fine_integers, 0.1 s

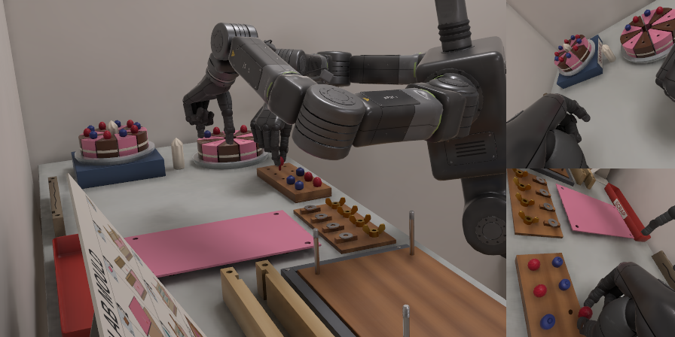R 422 124 925, 0 0 -100, 16 99 0, 5, tips 15 31 124, 16 58 125, 7 44 64, -10 41 57, -21 41 52. L 516 258 1012, 0 0 -100, -87 49 0, 53, tips 15 -1 124, 15 -93 125, 6 -44 74, -10 -40 66, -21 -39 59. Base. Camera -24 1548 1337, 32 -90 -28, -95 -32 -7
42180,12371,92548,-2515,-31314,-8,511,1514,3106,12437,1614,5846,12531,675,4388,6417,-955,4088,5684,-2146,4104,5179,51550,25797,101222,-15792,27153,-50,5251,1545,-65,12439,1492,-9275,12543,628,-4357,7420,-988,-4033,6592,-2148,-3880,5945,0,0,0

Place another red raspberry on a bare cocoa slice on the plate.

46536,9232,95903,-3276,-31243,19,0,1603,4263,12135,1776,4801,12158,672,4434,6298,-1009,4146,5630,-2108,4099,5171,51549,25789,101227,-15792,27154,-55,5280,1538,-10,12431,1495,-9294,12541,629,-4370,7375,-993,-4025,6539,-2123,-3883,5950,-9,0,-2
